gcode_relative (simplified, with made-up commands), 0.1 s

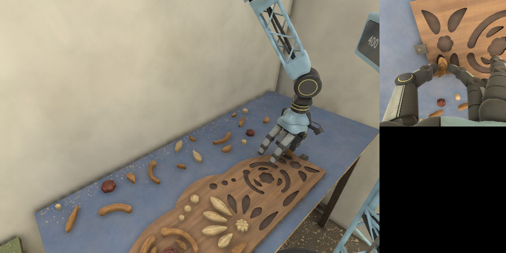R 191 -330 68, 1 1 -100, 79 62 2, 21, tips 0 -23 176, 30 112 167, 0 21 178, -30 110 167. Base. Camera 404 424 661, 20 -80 -56, -98 -21 -4

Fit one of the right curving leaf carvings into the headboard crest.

G91 G1 X-1.4 Y-1.0 Z-2.4 A0.0 B0.0 C0.5 S6.4
